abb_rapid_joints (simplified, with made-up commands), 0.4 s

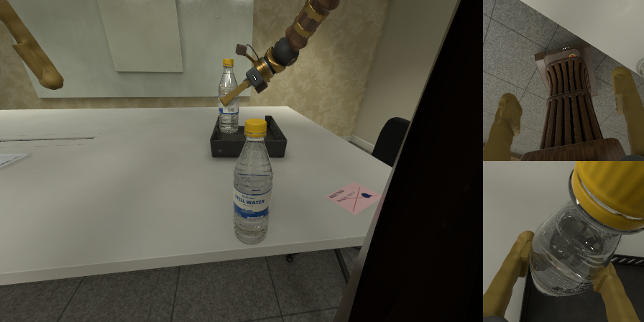R joints 128 52 -7 64 41 -49 -109, 564 -553 190, 67 42 -61, 52 -85 -1, 61. L joints 114 2 79 84 115 83 -102, 426 -66 275, 0 0 -100, 0 -100 0, 100. Torso joints 366. Camera 144 -73 289, 54 -71 -45, -79 -61 1
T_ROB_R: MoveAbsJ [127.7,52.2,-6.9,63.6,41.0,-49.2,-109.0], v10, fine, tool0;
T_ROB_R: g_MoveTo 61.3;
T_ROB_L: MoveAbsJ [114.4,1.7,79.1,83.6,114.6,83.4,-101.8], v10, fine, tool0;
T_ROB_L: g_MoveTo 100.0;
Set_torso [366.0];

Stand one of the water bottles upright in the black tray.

T_ROB_R: MoveAbsJ [105.7,53.3,4.0,45.4,46.5,-53.4,-108.8], v300, fine, tool0;
T_ROB_R: g_MoveTo 56.6;
T_ROB_L: MoveAbsJ [114.4,1.7,79.1,83.7,114.6,83.4,-101.7], v10, fine, tool0;
